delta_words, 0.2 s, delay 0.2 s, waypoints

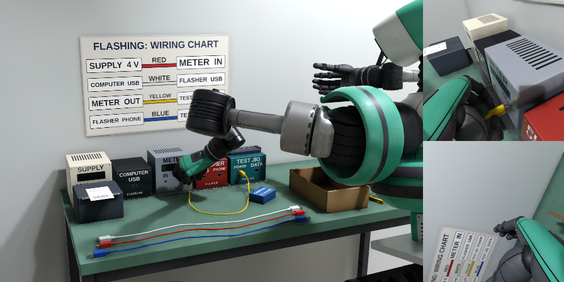R 305 150 1396, -95 -11 28, 21 39 90, 96, tips 15 -12 123, 21 106 124, 4 106 125, -13 107 122, -28 104 102. L -75 486 1410, -15 88 44, 96 4 26, 2, tips 18 -34 107, 19 -56 108, 7 -45 62, -10 -44 55, -22 -42 51. Base. Camera 527, 0 25 97, 100 0 0

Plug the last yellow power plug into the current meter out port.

R right 0 L up 1 away 2 tipaway 0 close 2t505475484i505522483m500500500r500500500l500500500 B500500500
